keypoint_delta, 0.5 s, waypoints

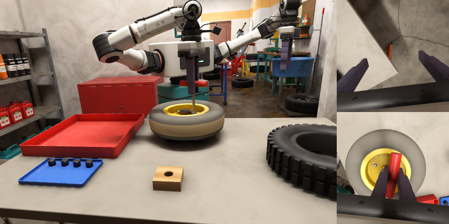R 80 156 774, 0 100 0, -50 0 -86, 21. L 526 119 1014, 0 100 0, 55 0 83, 128. Base. Camera 1197, -2 29 96, 100 6 0

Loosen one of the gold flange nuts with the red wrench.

R500492500492500480508500519 L500500500 B500500500
